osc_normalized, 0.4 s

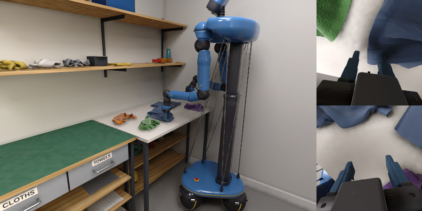R 387 -154 959, 35 35 -87, 76 -65 4, 70. L 365 237 840, -1 0 -100, 5 -100 0, 42. Base. Camera -503 1609 1383, 56 -79 -25, -82 -58 1

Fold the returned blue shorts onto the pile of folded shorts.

[0.000, 0.000, 0.000, 0.000, 0.000, 0.000, -0.48, 0.001, 0.000, -0.063, 0.000, 0.000, 0.000, 0.10, 0.000, 0.000, 0.000]
